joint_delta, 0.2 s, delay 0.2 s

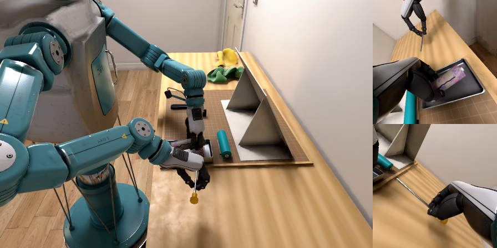R joints 14 80 -40 132 9 -57 83, 421 -356 102, 21 -3 -98, 96 -16 21, 1, tips 15 38 124, 20 54 125, 4 55 125. L joints 57 -4 -66 71 54 -70 -12, 427 -132 60, -11 11 -99, -24 96 13, 29, tips 15 -23 124, 21 -67 125, 4 -67 125. Torso joints 330. Camera 368 -809 638, 5 81 -59, 100 -6 0

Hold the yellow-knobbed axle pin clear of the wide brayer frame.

R500500500500500500500499t501512496i500493497m500496498 L511507456475533546509484t502478494i499514496m500508497
